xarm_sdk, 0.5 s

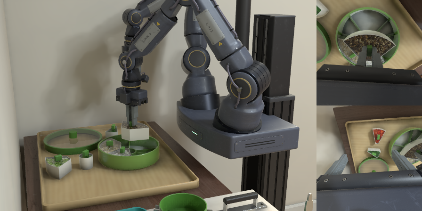R 300 -281 277, 0 0 -100, 0 100 0, 110. L 373 -60 146, 1 0 -100, -55 83 0, 11. Base. Camera 728 1247 595, -32 -91 -28, -94 33 -1
right.set_servo_cartesian([299.5, -280.7, 277.0, -179.9, 0.1, 180.0])
right.set_gripper_position(850)
left.set_servo_cartesian([372.8, -60.1, 146.1, -180.0, 0.4, -146.3])
left.set_gripper_position(89)
base.move(0.0, 0.0, 0.0)

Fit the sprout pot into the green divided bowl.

right.set_servo_cartesian([299.6, -280.9, 276.9, -179.9, 0.2, 180.0])
left.set_servo_cartesian([335.0, -89.9, 145.9, -180.1, -0.3, -145.6])
left.set_gripper_position(58)
base.move(-0.1, 0.0, 0.0)
